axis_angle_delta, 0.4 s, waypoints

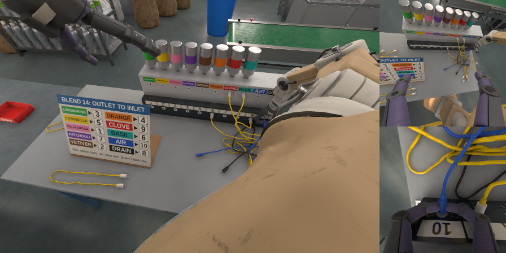R 155 -707 53, 5 -8 -100, 81 58 -1, 8, tips 0 -13 130, 0 12 131. L 365 -164 555, 11 -57 -81, -83 -51 25, 126, tips 0 75 146, 0 -74 147. Base. Head -45 52. Camera 65 -55 706, 43 -43 -79, -71 -71 0

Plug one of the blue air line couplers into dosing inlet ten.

right position: 0.6 -0.9 0.3; rotation: -0.80 -0.60 0.08 1.0; gripper: 0.0; thumb: 0.0 1.9 -1.4; index: 0.0 -2.9 -2.3
left position: 0.1 -0.1 -0.1
base: 0.0 0.0 0.0
